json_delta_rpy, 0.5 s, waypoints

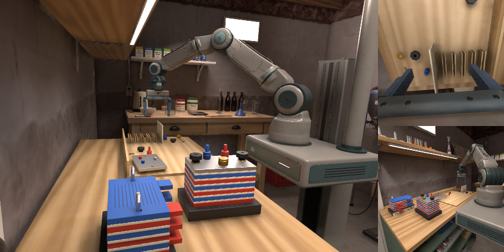R 495 -465 1025, 0 0 -100, 100 2 0, 110. Base. Camera 680 757 1180, -28 -95 -17, -96 27 4

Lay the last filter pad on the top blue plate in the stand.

{"arm": {"position": {"x": -22.5, "y": -55.1, "z": -3.0}, "rotation": {"roll": -0.2, "pitch": 0.0, "yaw": 0.0}}, "base": {"forward": 0.2, "left": 0.0, "turn_left": 0.0}}
